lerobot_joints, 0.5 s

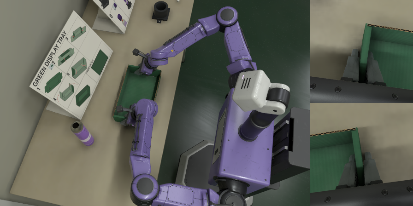R joints 123 68 48 117 48 65 36, 555 -316 26, 56 -5 -83, 3 -100 8, 16. L joints 98 10 77 94 35 95 60, 546 -35 25, 55 7 -83, 3 -100 -6, 15. Torso joints 612. Base. Camera 266 368 1225, 12 -40 -91, -97 -24 -3
{"right_j1.pos": 123.4, "right_j2.pos": 68.4, "right_j3.pos": 47.6, "right_j4.pos": 116.9, "right_j5.pos": 48.1, "right_j6.pos": 64.6, "right_j7.pos": 35.7, "right_grip.pos": 17, "left_j1.pos": 98.2, "left_j2.pos": 10.5, "left_j3.pos": 77.0, "left_j4.pos": 93.8, "left_j5.pos": 34.9, "left_j6.pos": 95.0, "left_j7.pos": 60.3, "left_grip.pos": 16, "t1.pos": 612.1, "forward.pos": 0.0, "left.pos": 0.0, "turn_left.pos": 0.0}

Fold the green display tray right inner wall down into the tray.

{"right_j1.pos": 122.8, "right_j2.pos": 68.6, "right_j3.pos": 47.7, "right_j4.pos": 116.9, "right_j5.pos": 48.5, "right_j6.pos": 63.2, "right_j7.pos": 36.6, "right_grip.pos": 14, "left_j1.pos": 98.2, "left_j2.pos": 10.6, "left_j3.pos": 76.7, "left_j4.pos": 94.6, "left_j5.pos": 33.8, "left_j6.pos": 94.5, "left_j7.pos": 61.7, "left_grip.pos": 13, "t1.pos": 610.2, "forward.pos": -0.2, "left.pos": 0.0, "turn_left.pos": 0.0}
